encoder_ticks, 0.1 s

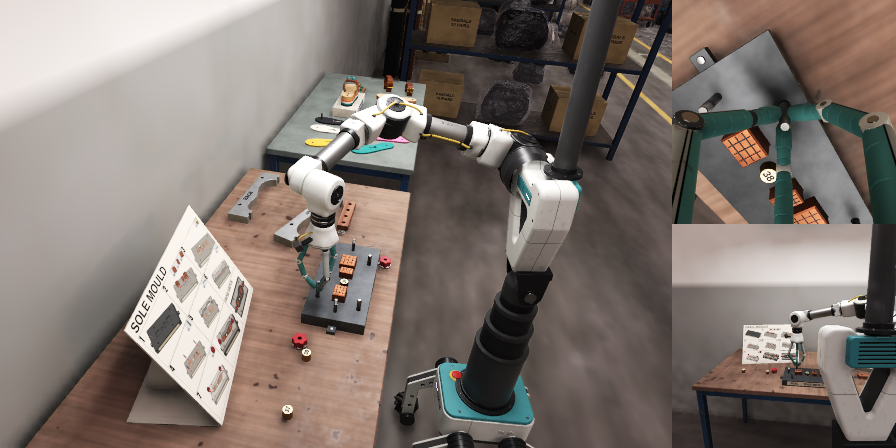R joints 109 4 -112 68 -69 77 -54, 581 115 73, 0 -1 -100, 38 -92 1, 6, tips 0 -9 198, 9 5 198, -9 5 198. Torso joints 286. Base. Camera 527 1080 900, 2 -84 -55, -100 -6 7
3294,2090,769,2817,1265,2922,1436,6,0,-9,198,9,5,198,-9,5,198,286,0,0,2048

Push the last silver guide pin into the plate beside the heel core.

3288,2089,767,2818,1260,2915,1438,0,0,0,195,-3,-2,194,4,-2,193,286,0,0,2048
